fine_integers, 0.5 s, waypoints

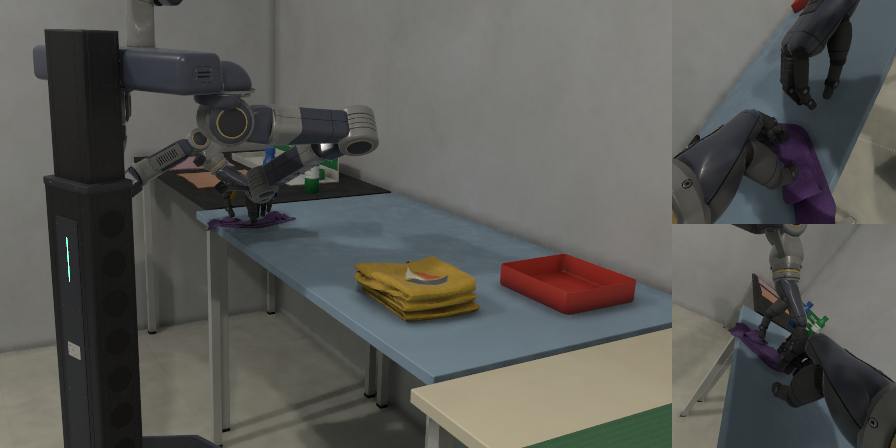R 419 52 48, 28 32 -91, 61 67 42, 20, tips 15 29 124, 21 64 125, 4 65 125, -13 65 122, -28 67 109. L 467 147 38, 4 -7 -100, -58 81 -8, 41, tips 15 -18 124, 21 -74 126, 4 -75 125, -13 -75 121, -28 -77 109. Base. Camera -1016 -1417 564, 75 61 -25, 64 -77 2
41886,5239,4778,10510,27300,6088,2029,1524,2933,12439,2101,6448,12524,408,6476,12548,-1275,6491,12186,-2762,6679,10931,46740,14733,3808,-9449,29717,-1228,4139,1508,-1826,12412,2092,-7445,12585,414,-7486,12503,-1258,-7536,12144,-2778,-7704,10935,0,0,0

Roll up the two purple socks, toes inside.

41875,5238,4780,10510,27300,6091,2039,1524,2913,12437,2121,6470,12565,409,6493,12554,-1273,6505,12110,-2776,6642,10951,42378,21750,4189,-8439,29775,-2453,4137,1519,-1816,12413,2171,-7483,12541,411,-7533,12522,-1254,-7542,12140,-2772,-7723,10934,23,8,1
